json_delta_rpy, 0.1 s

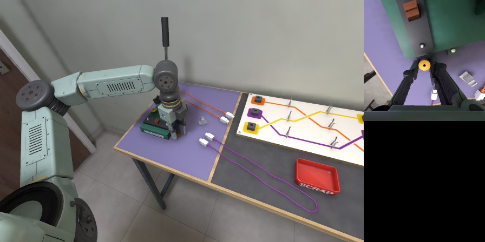R 618 -149 829, -1 0 -100, 87 -50 -1, 25. Camera 203 -301 1328, 67 21 -71, 18 -98 -11

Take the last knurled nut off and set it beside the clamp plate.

{"arm": {"position": {"x": 0.3, "y": -0.3, "z": -1.1}, "grip": 0.33}}
